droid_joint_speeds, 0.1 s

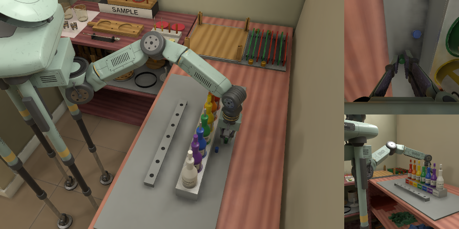R joints -10 117 124 70 51 72 68, 820 -200 37, 0 0 -100, -91 41 0, 13. Torso joints 609. Base. Camera 554 -883 981, 4 67 -74, 99 -10 -4

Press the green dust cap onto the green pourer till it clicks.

[-0.13, -0.03, -0.44, -0.06, 0.24, 0.35, -0.09, 1.00, 0.003, 0.000, 0.000, 0.00]
